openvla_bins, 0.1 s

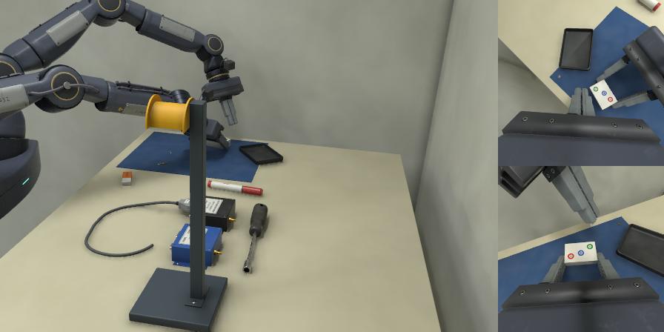R -99 -69 1521, 34 36 87, 88 22 -43, 59. L -49 -133 1542, 30 95 -1, -88 28 -38, 1. Camera 550, 4 -92 -39

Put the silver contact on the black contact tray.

128 128 128 128 128 128 115 137 126 130 141 135 128 0
